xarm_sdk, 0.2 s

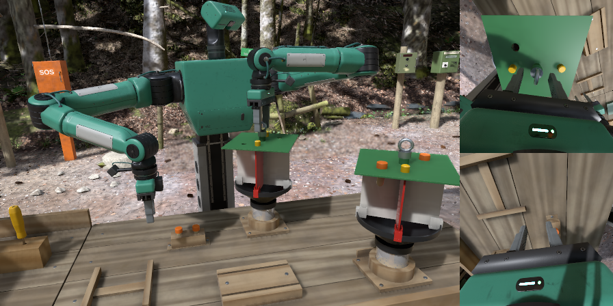R 484 -349 931, 0 0 -100, -99 14 0, 41. L 431 34 1147, 0 0 -100, 67 -74 0, 54. Base. Camera 1353 -361 1368, -91 28 -29, 30 95 -4
right.set_servo_cartesian([484.2, -349.1, 931.5, 179.9, -0.1, -98.1])
right.set_gripper_position(316)
left.set_servo_cartesian([431.2, 33.8, 1147.0, -179.9, -0.2, 42.3])
left.set_gripper_position(416)
base.move(0.0, 0.0, 0.0)

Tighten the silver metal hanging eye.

right.set_servo_cartesian([484.3, -349.0, 931.2, 179.9, -0.1, -98.1])
left.set_servo_cartesian([431.8, 33.9, 1146.5, -179.8, -0.2, 46.1])
